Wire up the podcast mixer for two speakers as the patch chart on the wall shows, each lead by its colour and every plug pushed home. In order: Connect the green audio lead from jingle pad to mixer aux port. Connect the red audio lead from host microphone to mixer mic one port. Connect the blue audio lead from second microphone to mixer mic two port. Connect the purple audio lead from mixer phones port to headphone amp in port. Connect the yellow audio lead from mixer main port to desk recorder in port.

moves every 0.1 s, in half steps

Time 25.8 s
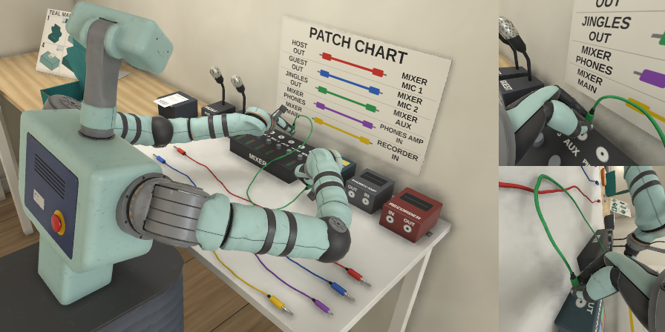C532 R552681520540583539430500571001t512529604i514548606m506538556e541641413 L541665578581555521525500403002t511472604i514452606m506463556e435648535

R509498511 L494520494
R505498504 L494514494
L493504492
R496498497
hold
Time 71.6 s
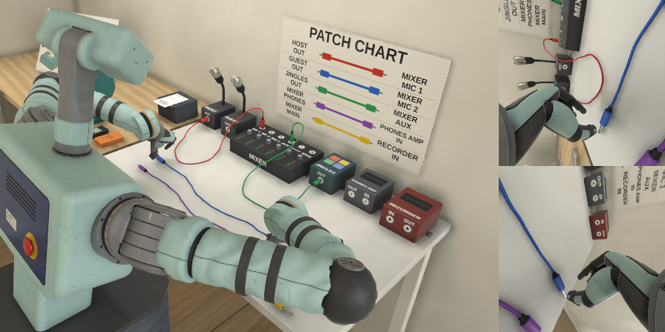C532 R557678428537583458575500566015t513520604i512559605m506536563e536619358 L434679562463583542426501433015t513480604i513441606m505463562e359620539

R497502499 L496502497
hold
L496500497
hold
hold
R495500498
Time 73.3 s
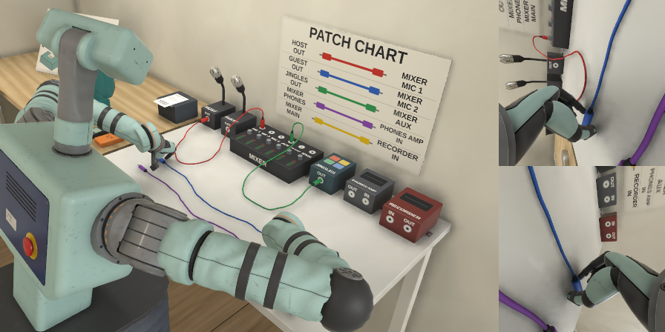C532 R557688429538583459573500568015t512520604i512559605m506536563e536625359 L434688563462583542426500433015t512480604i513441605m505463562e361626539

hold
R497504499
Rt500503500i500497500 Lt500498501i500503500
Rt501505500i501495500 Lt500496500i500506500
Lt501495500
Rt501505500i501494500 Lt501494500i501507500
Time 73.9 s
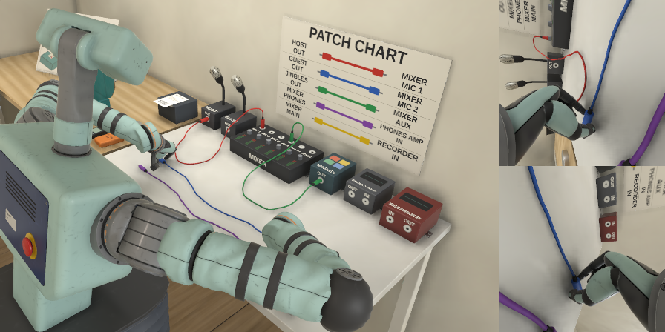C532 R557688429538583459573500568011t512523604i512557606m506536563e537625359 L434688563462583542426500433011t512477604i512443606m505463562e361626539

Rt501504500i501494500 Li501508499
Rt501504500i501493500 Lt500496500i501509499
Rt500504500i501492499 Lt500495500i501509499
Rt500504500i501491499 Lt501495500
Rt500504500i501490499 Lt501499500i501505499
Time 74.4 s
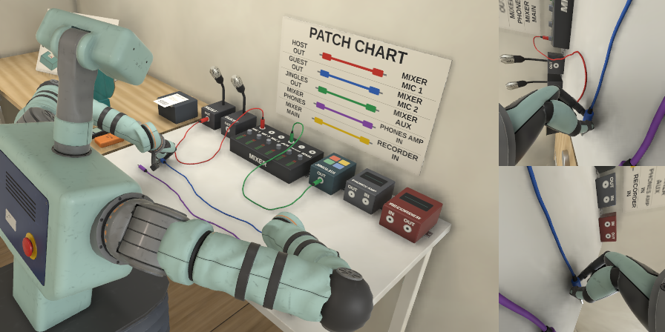C532 R557688429539583460573500569004t512528605i513553607m506536563e537625359 L434688563462582542426501433004t512472605i513448607m505463562e361626539

Lt501495498i501508497m500500499
Rt500503499i501492498 Lt501491497i502512496m500500497
Rt501507497i502489496m500500498 Lt501489496i502514495
Rt501511496i502486494m500500497 Lm500500497
Lm500500497
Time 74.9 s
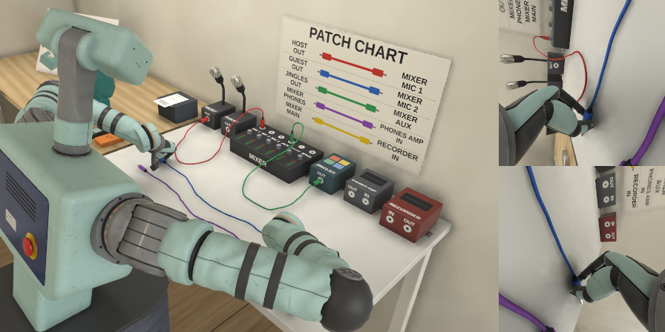C532 R557688429539583460573500568002t513530604i513551606m506536561e537625359 L434688563462582542426501433002t513471604i513449606m505463559e361626539

Rt501511497i502485495m500500497
Rm500500497 Lm500500497
hold
R497498495m500500497 L496500497
R495490496 L498494497m500500498
R496474500t501510497i502488496m500500497 L497482495
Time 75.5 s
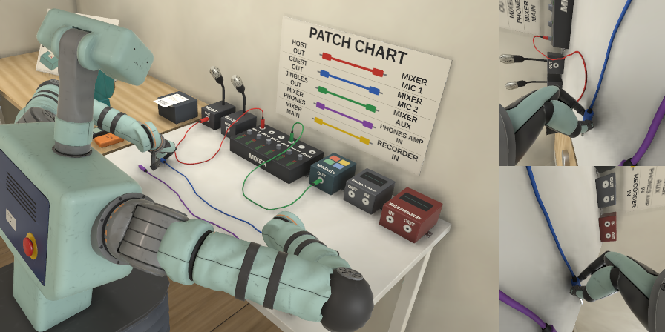C532 R557687429538583459573500569002t512529605i513550606m506536556e536624359 L434688563462583542426500433002t512472604i513450606m505463556e361625539

R495460503t501507498i501492498 L499468494500498500500t501493498i502509497m500500498e522492506
R490448510t501505498i501493498m500501499 L506454490t500495499i501506498
R486440519503502501500t501506498e511486533 L514446483500502500500m500500501
R486448528515506506500m500501501 L521456479500512500500t501494499
R486460533526510510500 L528468475500520500500
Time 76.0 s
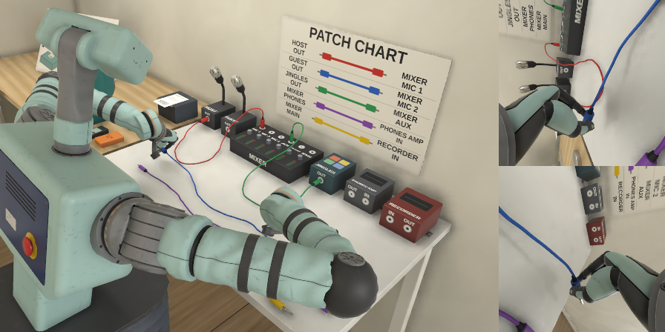C532 R555674434536586463574498567003t513528605i513550606m506537555e537617360 L437676560464583543424500435003t512473605i513450606m505463555e362619540

R488466536531512510500 L532480471498526501500
R488468541533514509500 L535486469498530501500
R487468542534514511500 L538488470499532498500
R486468544532512512500t501508498 L540488469499534498500
R486468544532512512500t501509498i501492498 L539488467500534500500i501507498m500500501
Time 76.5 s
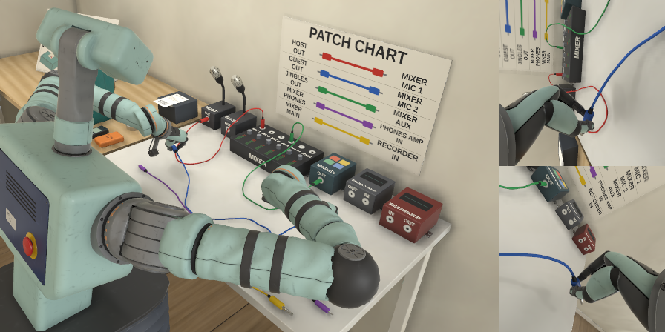C532 R551665446523597487583488555003t513528605i513550606m506538555e538616363 L448671552477583551408500460003t513472605i513450606m505463555e364619541

R487468542534512511500t501508498i501493498 L539490467500532500500i501506498
R487468542534514511500i502492497 L537490468497532499500
R487470542532514512500t501509497i502490497m500500499 L538488470497532499500
R485470543531512510500t501510497i502489497 L540488469499532498500t501493498i501507498
R485468543533512509500t501511496i501488496m500500498 L540488469499532498500t501494498i501506498m500500499
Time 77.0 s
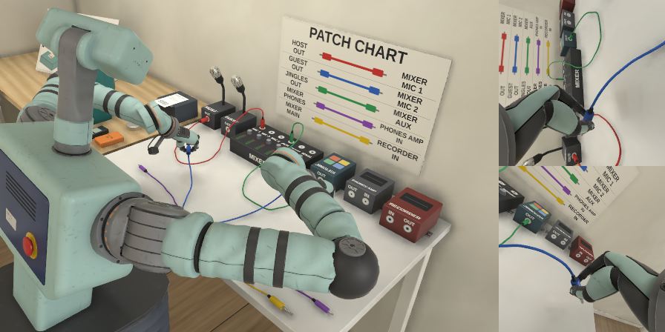C532 R548656460512598515590483540002t513529605i514551606m506538555e539617368 L461668544494583555401499490003t513472605i513450606m505463556e368619541

R485468543534512511500t501512496i501487495 L537490468498532501500t501493498i501507498
R484470541532512512500i502487495 L537490468498532501500t500494498i501506498
R484470541532514512500 L538488470499532498500e537506505
R485470543534514511500i502488496 L538488470499532498500m500500501
R485472543533512509500 L538488470499532498500t501493498i501507498
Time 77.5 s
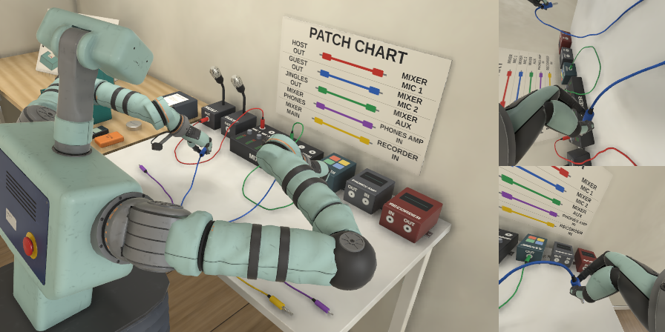C532 R545648472505591540596484524002t513529604i513550606m506538553e540619375 L471665537509584554402499517003t512472604i513450605m505463555e374619542

R485470543533512509500 L540488469497532499500t501494499i501506499
R485470543534514511500 L538488470498532501500
R482472542532514512500e500524553 L537488468500534500500t501494498i501507498
R482470542532512512500 L537490468499532498500t501492498i501508498m500500499
R483470544534512511500 L540488469497532499500t501491497i501509497
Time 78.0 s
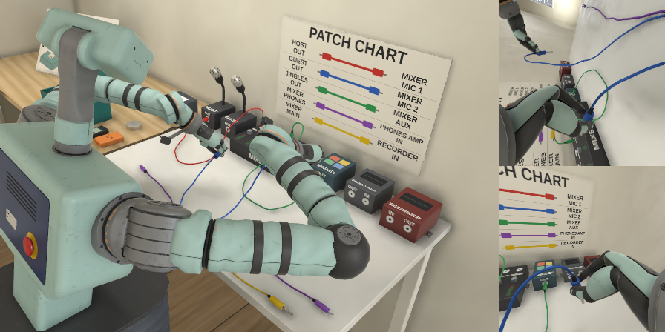C532 R541638486503574568599491506002t512529604i513550606m506538553e540623385 L485661529526584547413499549003t512472605i514450606m505463556e382618543

R483472544534512511500 L538488470497532499500t501490497i501510497m500500498
R484474541531512510500e489542559 L538490470499532498500t502489497i502511496m500500498
R484478534525510509500e485552556 L531492474500526500500t502488496i502512496
R488484523520508507500e482552546 L522492481500518500500
R491490512511506503500e486534533 L509496488500510500500t502490497i501510497m500499499
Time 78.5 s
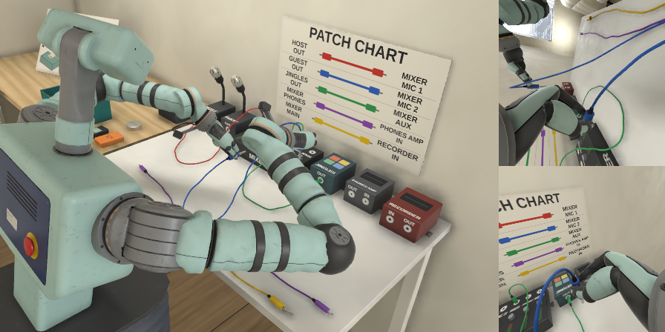C532 R538632497504556583600499495002t512529604i513550606m506538553e538633396 L494659523537585539428500569002t512472604i514451606m506463554e391618543

R494496501504502500500t502510497i501489497m500500499 L500500491t502491498i501509497
Rt502507498i501493498 Lt501495499i500506498
R495500496t502506498i501494498m499500501 Lm500501501
Rm499500502 Lm500501502
Rt501507498m500499503
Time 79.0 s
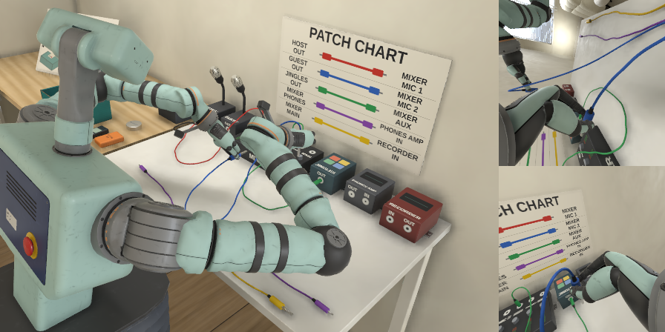C532 R538631498505553585600500494003t513528604i513551606m505538554e537634397 L495658522538585537430500571003t513473605i513450606m506463554e391618542

hold
hold
L498502497
hold
hold
L497500495
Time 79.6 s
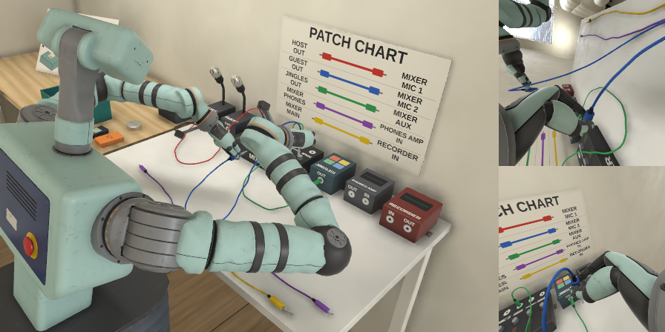C532 R538631498505553585600500494002t513529604i513551606m506537556e537634397 L495659522538585537430500571003t513473605i513450606m506463555e391618542

B501503500
B502511500
B504522500
B507533500
B510543500
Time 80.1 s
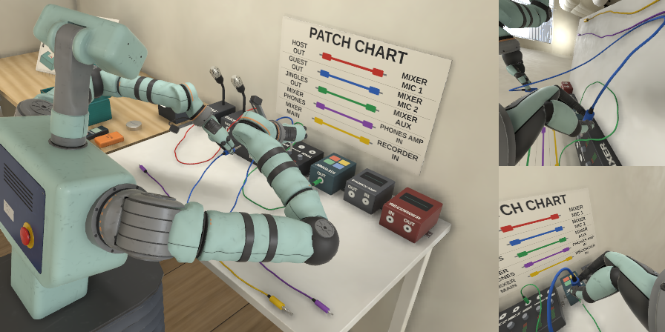C532 R532631507505553585600500494002t513529604i513551606m506537556e532634405 L489658531538585538430500571003t513473605i513450606m506463555e386618550

B511551500
B512556500
B513560500
B513562500
B513562500
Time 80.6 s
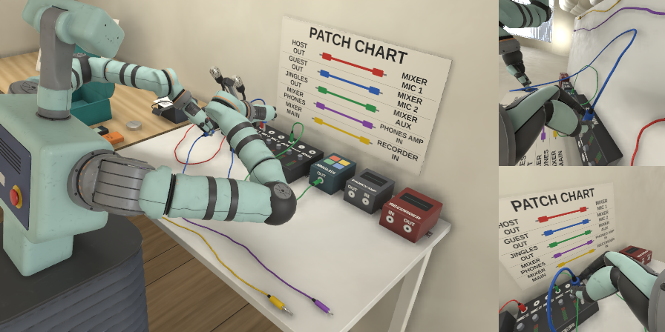C532 R516631533505553585600500494002t513529604i513551606m506537556e515634432 L473658556538585538430500571003t513473605i513450606m506463555e369618577

B513559500
L503500496500500500500 B511553501
B509546501
B508536500
R510502490 B506525500
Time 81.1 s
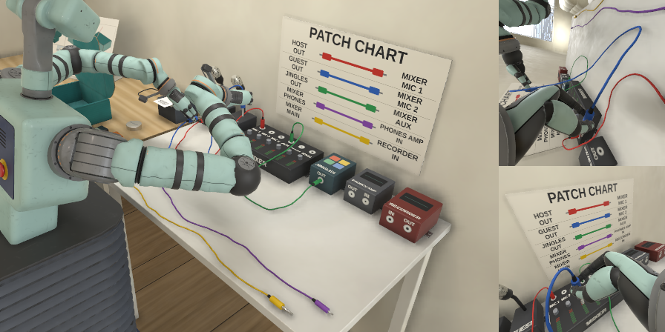C532 R500631559505553584600500494002t513529604i513551606m506537556e501634454 L458659582538585537430500571003t513473605i513450606m506463555e357618601

B503514500
hold
hold
hold
hold
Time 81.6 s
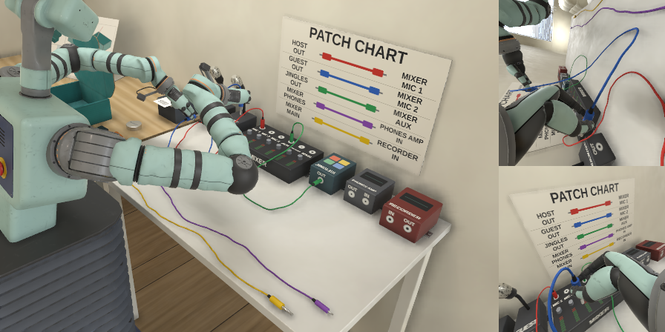C532 R499631559505553585600500494002t513529604i513551606m506537556e499634457 L456659583538585538430500571003t513473605i513450606m506463555e355618604

hold
Lt500493498m500500501
hold
hold
hold
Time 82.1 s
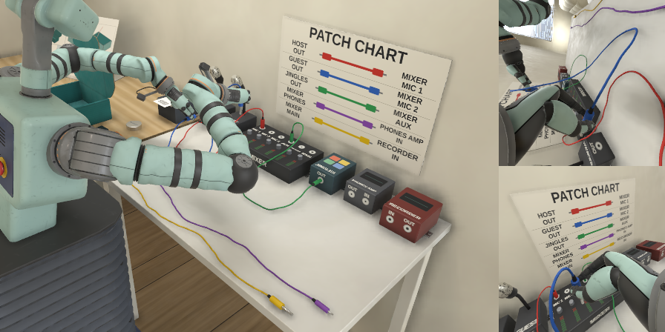C532 R498631560505553585600500494002t513529604i513551606m506537556e499634457 L456659584538585537430500571003t512472605i513450606m506463556e355618604

hold
hold
R511504512500502500500e487518539 L504508500
R526510531500506500500e478534556 L513520502
R541518548500510500500i501493498e467546573 L519532505
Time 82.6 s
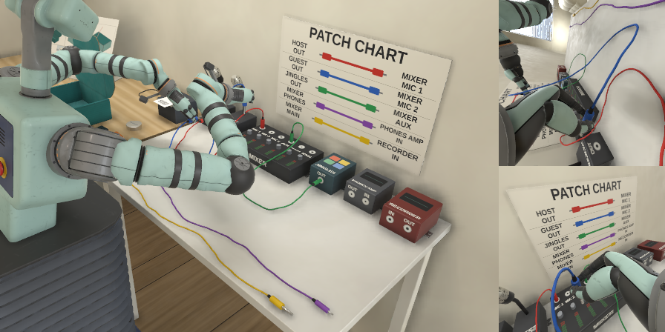C532 R501632564507553584600500492002t513529604i513551606m506537556e497638461 L457661584538585537430500571003t512472605i513450606m506463556e356620603

R550520561502512499500t502509498i501492498e458544585 L523538508
R552524565502512499500t502510497i502491497m500501499e462520583 L525540509
R552522565502514499500t502511497i502489497m500501498e469490577 L524540507
R553520562502514499500i502488496e470474578 L524538507t500492498i501508498
R550522561502512499500t501512496i501487496m500500498e467470580 L525538509t501491497i502509497m500500499
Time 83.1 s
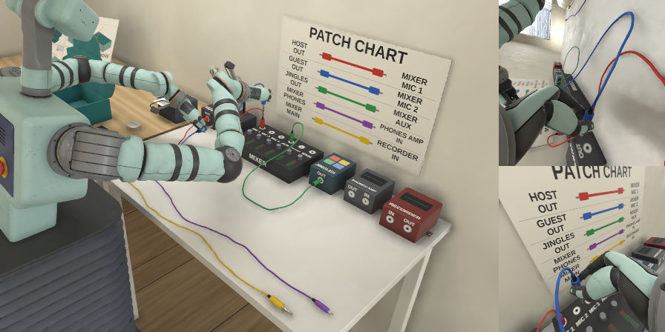C532 R518639585517553583598500479002t513529605i513551606m506538554e489641478 L465673589538585537430500571003t512472605i513450606m506463556e362627602

R545530555502512499500e463470578 L523532508t501490497i502510497m500500498
R539536545503512501500 L520526507t501489496i502511496
R525538525t502512496 L517518506502502499500t501490497i501510497m500500498
R512542509502502499500 L516514507t501494498i500506498
R502544499 L516508507m500500501
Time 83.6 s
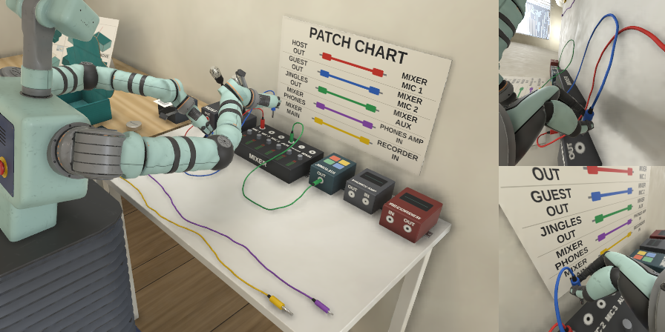C532 R526650595523553582596500473002t513529604i513551606m506537553e483639489 L471680593538585537431500572003t512472604i513450606m506463553e367632599

R499544494t501509497i501491497 L515504510
R497536495t501506498i501494498m500500501 L514502508m500500502
R497528495 L509502504
R496514493m500500502 L503500501
hold
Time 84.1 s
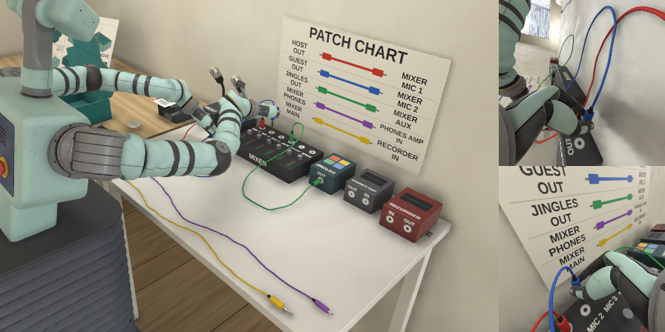C532 R526658595523553582596500473003t513529604i513551606m506537554e482643489 L474681596538585537430500572003t512472604i513450606m506463555e370633598

hold
hold
R499500494
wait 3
L499496494
R499496494 L499494494
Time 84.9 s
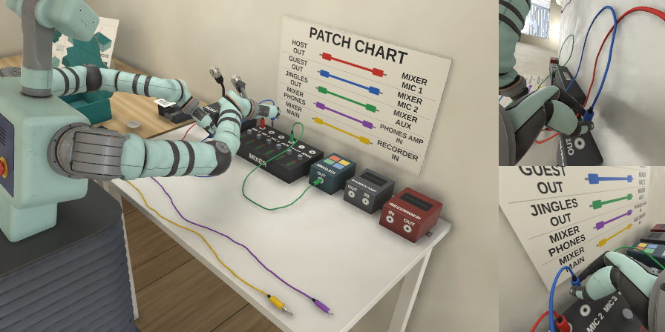C532 R526658594523553582596500473003t513529604i513551606m506537555e482643489 L474681596539584537430500572003t512472604i513450606m506463555e370633598

hold
hold
hold
R497506495 L502498499
R496512493 L506500503
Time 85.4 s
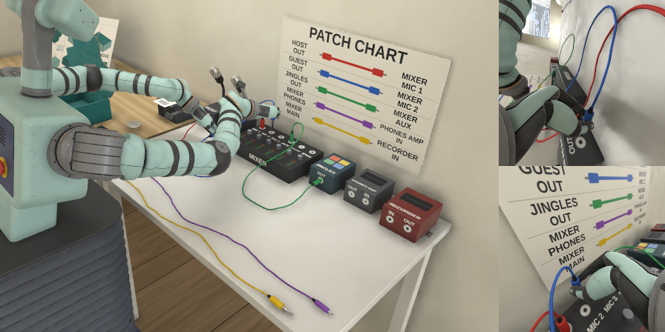C532 R526659595523553582596500473003t513529604i513551606m506537555e482643489 L475681596539584537430500572003t512472604i513450606m506463555e370633598

R496516493 L510500506
R497518495 L510498506
R497514495 L509498504500498500500
R496510493500502500500 L506498503
R496510493e483486528 L505496502
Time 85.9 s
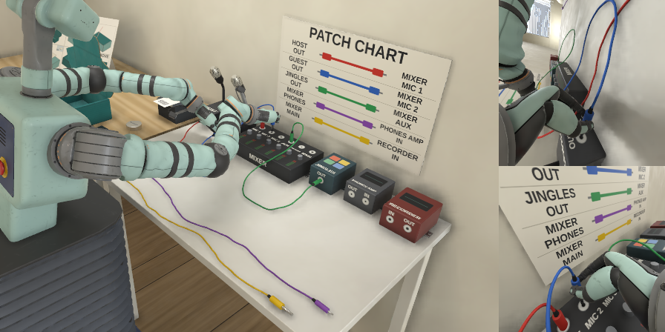C532 R526663595523553582596500473003t513529604i513551606m506537555e481645489 L478681599538585537430500571003t512472604i513450606m506463555e373633596

R497510495 L505496502
R499506494 L504496503
R498508492 L504498500
R496508493 L504498500
R496506493 L502498499
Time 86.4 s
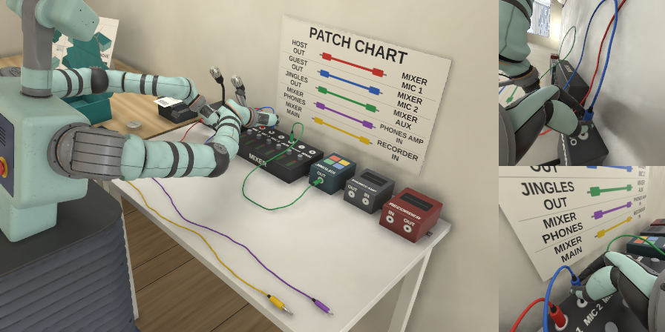C532 R526666595524553582596500472003t513529604i513551606m506537555e481644489 L480681601538585537430500571003t513472604i513450606m506463555e375634595

hold
hold
hold
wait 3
Rt499507498i501493498m499500501
L498498497
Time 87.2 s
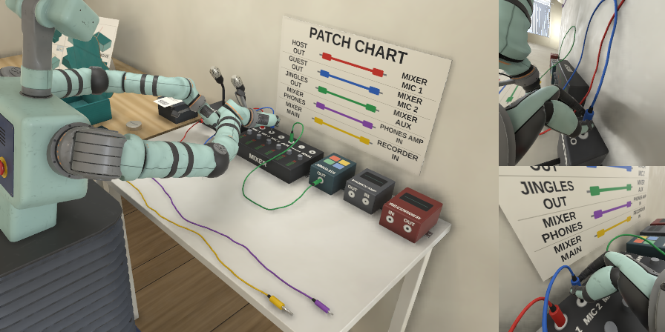C532 R526666595524553582596500472003t513529604i513551606m506537555e481645489 L480681601538585537430500571003t513472604i513450606m506463555e376634595

hold
hold
Rt500508498i501491498 L501496497t500493498i501508498m500500501
R497502495t501514495i502485495 L502496499t501487496i503514495
R499506494t502519492i504480492m500500499 L504496500t501481493i503520492m500500499
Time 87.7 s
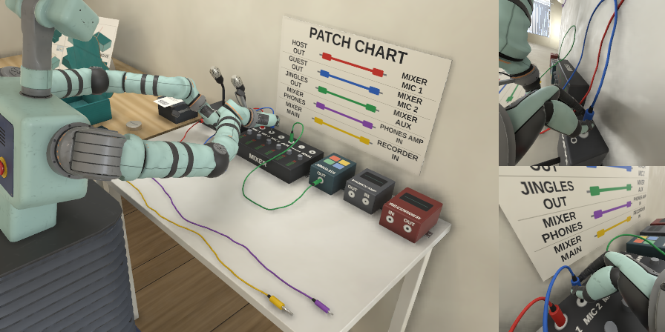C532 R526666595524553582596500472002t513529604i513551606m505537556e481645489 L480681602538585537430500571003t513472604i513450606m506463556e376634595

R499510494i504480492m500500498 L506498503t502476489i505524488
R497514495t502521492i504478491 L507498505t502472487i502528485m500500498
R500516496t501524490i502474488 L510500506t501469484i499530482m500500498
R501520497t503527487i506471486m500500499 L511500508t504467482i505534479
R500520496t504531483i507469482 L509498511t505464479i507536476
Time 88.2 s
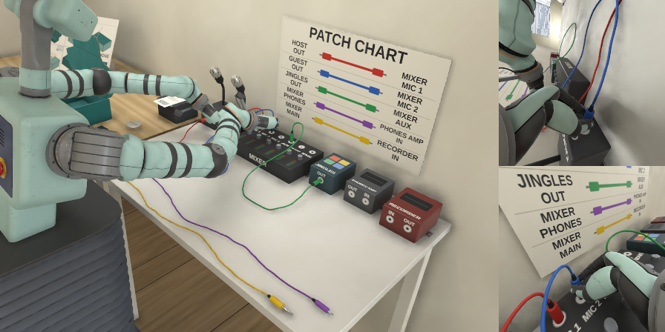C532 R526668595524552582596500472001t514530604i514550606m505537554e480645490 L482681603538585537430500572001t514470604i514451606m506463553e379634594

R501524497t503534480i506466479 L511500515
R502524499t504537478i508463476 L513500516
R502526499 L512500514
R502530499t503536479i507463475 L510500513
R503524498 L509500511
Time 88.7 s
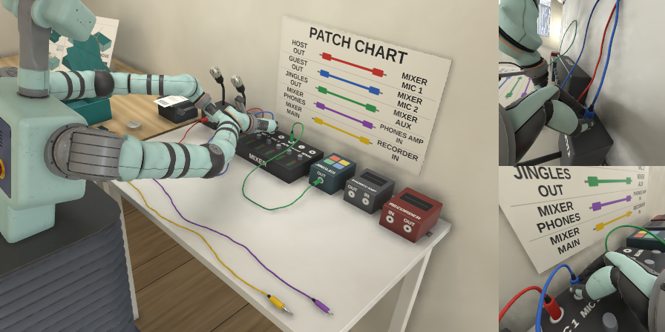C532 R526671595524552582596499472001t515530604i514549606m505537553e478646491 L484681606538585536430501572001t515470604i514451606m506463553e382635592

R504520500 L510502513
R502518499 L508500514
R500520500 L506500515
hold
R502516499e475502525 L506502510
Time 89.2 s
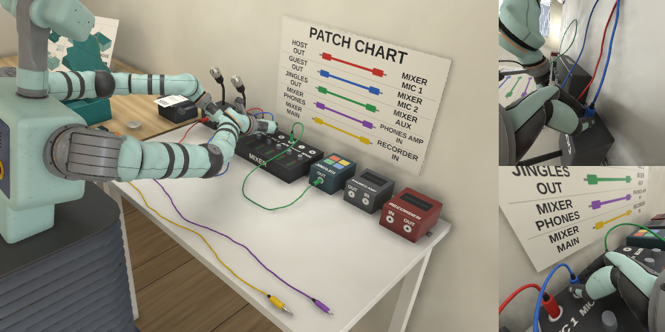C532 R526672594524552582596499472001t516530604i514549606m505537553e478646491 L484681606538585537431500572000t517469603i514450606m506463553e383635591

R501510497 L504502503
R500502496 L500500496
R498502497 L500500496
hold
hold
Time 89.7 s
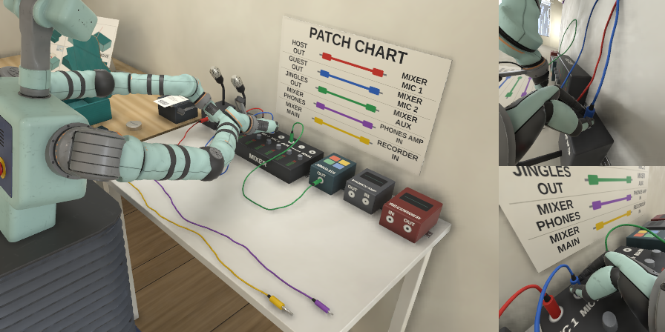C532 R526672595524552582596500472001t515530604i514549606m505537553e478648490 L484681606538585537430500572000t516469604i514450606m506463553e381635592

R497500495t501520492i503479491 L498498497t500481492i503521491
R497498495t501500500i500499500 L497498495t501500500i500501500
Rt500499500i500501500 Lt500501500i499499500
R496498493500498500500t500499500i500501500 L497494495t500501500i499499500
R494496481500492500500t500499499i500502499 L493482492t500501499i500499499
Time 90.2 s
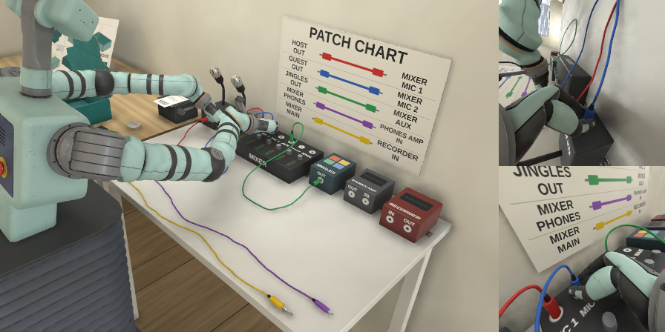C532 R526671595523553582596500473004t514527605i514551606m505537553e478648489 L484681606538585537430500571003t516471604i513448606m506463553e381634593

R492492465501486502500t500498499i500502499 L492466490t500502499i500498499
R490490457501482502500t499493499i499506499m500500502 L491458489t499506500i500495499m500500503
R490490457500480500500t499495500i499505500m500498504 L491458484t497506501i499495500e504484503
R491490459500480500500m500499506 L490460487i499497500m500500506
R490490462500482500500t499499501m500500503 L492464490m500500505
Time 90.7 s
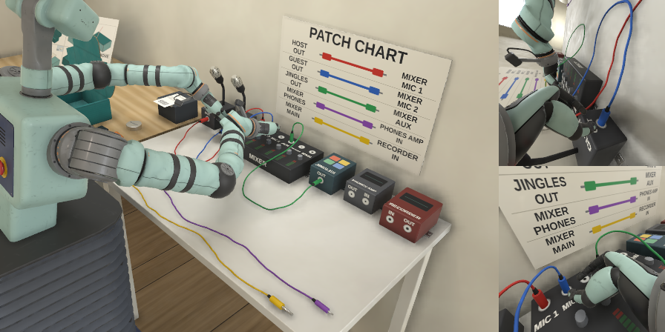C532 R523669585510553584599500489012t514522604i513557605m505536557e486652475 L482671604538584537430500571012t514477604i513443606m506463556e378628595

R494496476m500500502 L494478494i500501500m500500503
R499500489m500500502 Lt499500500m499500502
R498498497501498502500 Lt499500500m499500502
R498498497m500500502
Rm500500502 Lm500500502
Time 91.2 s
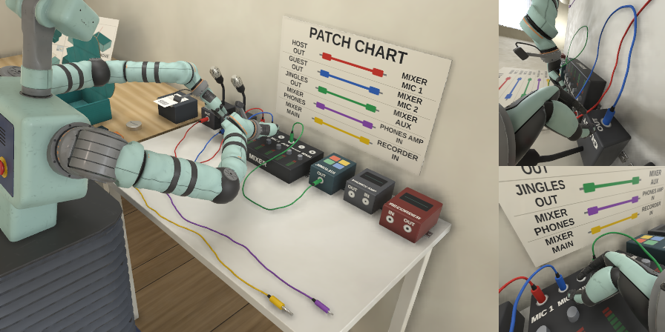C532 R522669583505553585600500493012t513521605i513557605m505536560e488652471 L482668604538585537430500571012t513478604i513443606m505463561e377627596

hold
hold
Rm500501501
R499500494m500501501 L496498493
hold
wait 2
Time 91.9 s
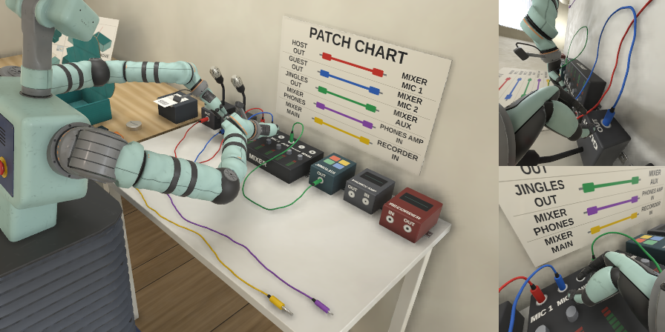C532 R522669583505553585600500493013t513521605i513557605m505537562e488652470 L481668604538585537430500571012t513478604i513443606m505463562e377627596

R495484478497496499500t500498500i500502500 L491490489500494500500t500502500i500498500
R491466459494492497500e518478483 L485482481500488500500
R487450439489488497500e527468467 L476470474503482501500
R484440426486484496500e530462456 L469466469503478501500
R481436421485482494500e530456451 L468464467500476500500
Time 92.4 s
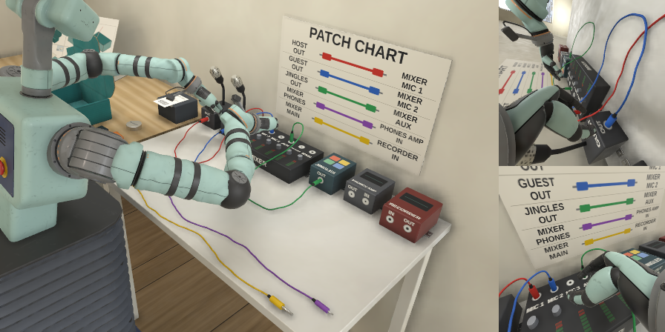C532 R519657569499560580600496504016t513519605i513559606m505537562e495646458 L476662599532584543420500560015t513480604i513442606m505463562e372621599

R481438421485484494500e526452451 L466466468500476500500
R484438422486484496500 L464470472500476500500
R485438419485482497500 L460476474500476500500
R487448416484482495500 L459482479500476500500
R491460414480482493500 L459486484500476500500
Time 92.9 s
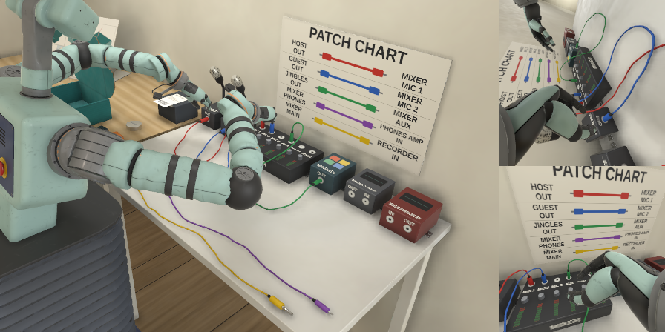C532 R515642547492571570598492520016t513519605i513559606m505537562e500631438 L465655594523583550408501540015t513480604i513442606m505463562e365614601

R495478421476486490500 L458492487500476500500
R498492430473490488500 L458496491500476500500
R502504435469492485500 L458500494500476500500
R505512435468492484500 L456502495500476500500
R505518435469492485500 L453502494500476500500
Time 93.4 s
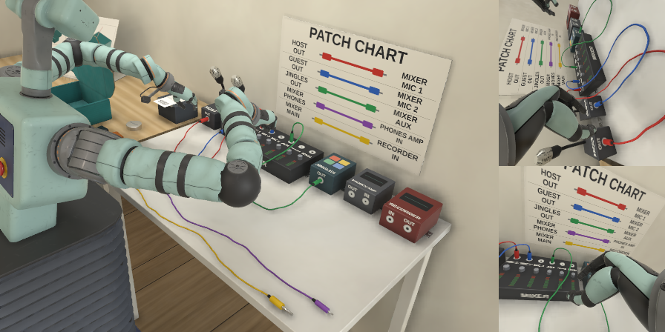C532 R515643529497588548594486531016t513519605i513559606m505537562e499619423 L453654593512583554402502518015t513480604i513442606m505463562e359612603

R506520433469492485500 L453502494500476500500e477494504
R506520433469494485500 L452502497500476500500
R506522433469494485500 L451504495501476502500
R507522434471492484500 L451504495501474502500
R505522435471492484500 L454502496500474500500
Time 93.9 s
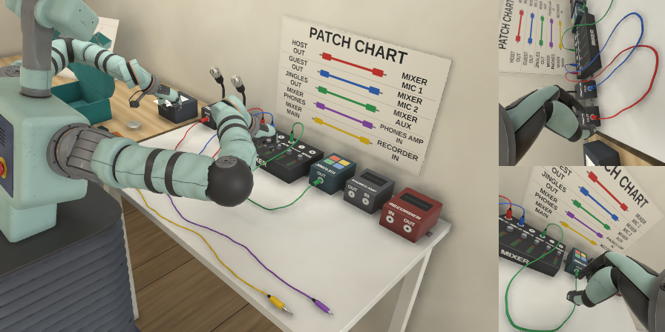C532 R517649510509597521589483543016t513519605i513559606m505537562e495611413 L439655593499583556400503494015t513480604i513442606m505463562e354610604

R504524434469494485500 L454502496500476500500
R506524433469494485500 L451504495501476502500
R506524433471494484500 L451502495501476502500
R505522435471494484500 L454502496500476500500
R506520444474494487500 L461502496500480500500
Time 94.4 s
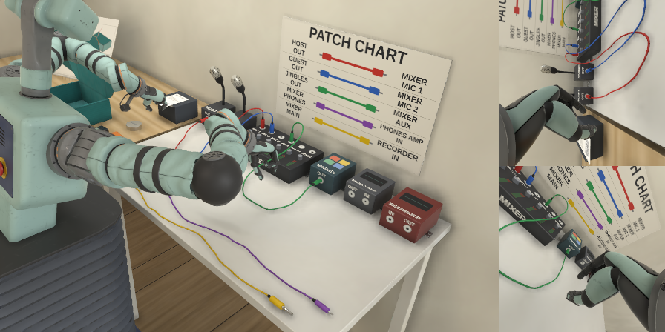C532 R518655493523597494583483553016t513519605i513559606m505537562e490605406 L425657593488583554404504472015t513480604i513442606m505463562e349608604

R504514459482496492500 L472502495501484502500
R503508476491498496500 L487500493
L497498495
L500498496
hold
hold
